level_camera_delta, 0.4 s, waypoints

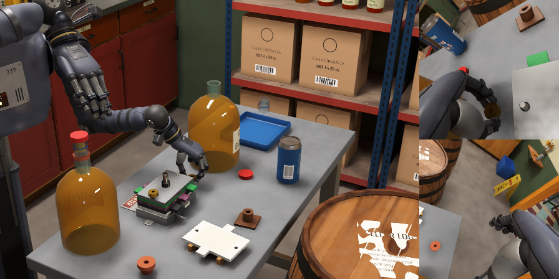R -260 528 1154, 0 100 0, 68 0 -73, 96, tips 15 -12 123, 21 106 124, 4 106 125, -13 107 122, -28 104 102. L -57 949 1530, 0 100 0, -100 0 6, 21, tips 15 -29 124, 24 -64 125, 6 -65 125, -10 -43 56, -22 -42 51. Camera 987, 0 47 88, 100 0 0

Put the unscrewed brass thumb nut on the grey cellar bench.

R499499501 L503520499500502500485t501490497i499505498m500505498r500500500l500500500
